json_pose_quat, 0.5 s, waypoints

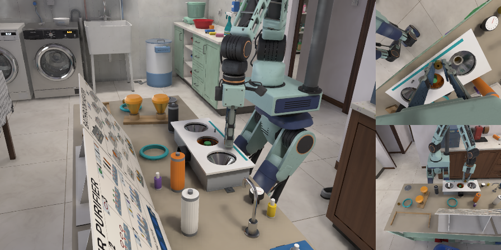R 347 318 918, 0 0 -100, 37 93 0, 25. Base. Camera 753 1117 1361, -29 -86 -41, -95 31 2
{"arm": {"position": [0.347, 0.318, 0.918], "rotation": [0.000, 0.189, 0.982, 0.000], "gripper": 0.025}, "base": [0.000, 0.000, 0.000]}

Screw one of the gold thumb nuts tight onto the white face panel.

{"arm": {"rotation": [0.000, 0.219, 0.976, 0.000], "gripper": 0.011}}
